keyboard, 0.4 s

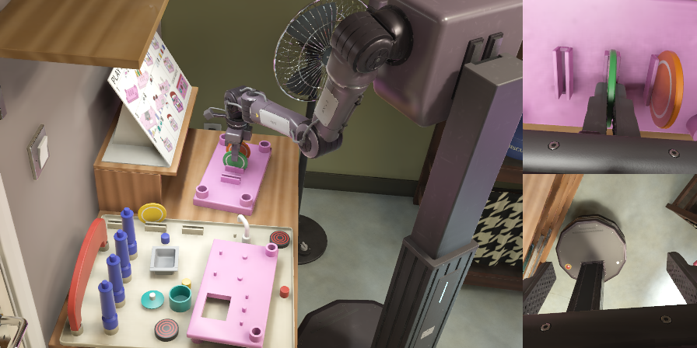R 405 775 1620, 0 100 0, 85 0 53, 110. L -1 1145 1485, 0 100 0, 20 0 98, 5. Base. Camera 1995, 4 63 77, 100 -7 0

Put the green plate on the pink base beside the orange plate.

L> z15
